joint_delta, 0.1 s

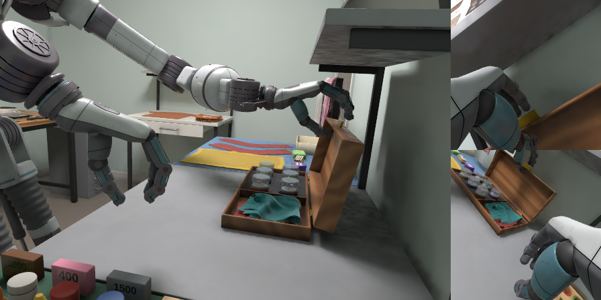R joints 81 88 -107 130 11 -30 70, 480 -349 905, 16 6 -99, 94 30 17, 30, tips 22 33 153, 30 83 154, 5 83 154. L joints 69 25 -76 86 -30 -47 92, 897 -44 1008, 75 -14 -64, -63 12 -77, 45, tips 21 -26 153, 30 -91 154, 6 -91 154. Torso joints 541. Camera 648 -844 1096, -3 98 -22, 100 5 6

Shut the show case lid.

R500500500500500500500501t499499501i500501500m500500500 L496494501485499508502501t500500500
